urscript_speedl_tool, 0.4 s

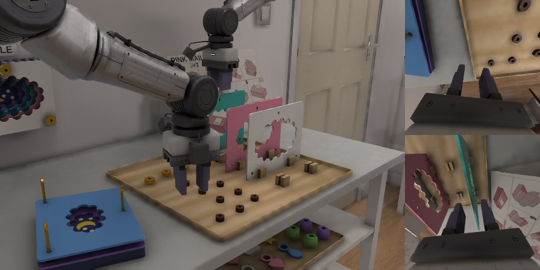R 49 198 1129, 0 100 0, -67 0 74, 34. L -20 312 698, 0 100 0, 93 0 38, 32. Base. Camera 400, 0 29 96, 100 0 0

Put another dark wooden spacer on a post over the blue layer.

speedl(in_tool([0.000, 0.000, 0.000, 0.00, 0.00, 0.00]), a=5) # right
rq_move(163) # right
speedl(in_tool([-0.019, 0.120, 0.076, 0.00, 0.00, 0.00]), a=5) # left
rq_move(169) # left
set_base([0.000, 0.000, 0.000])
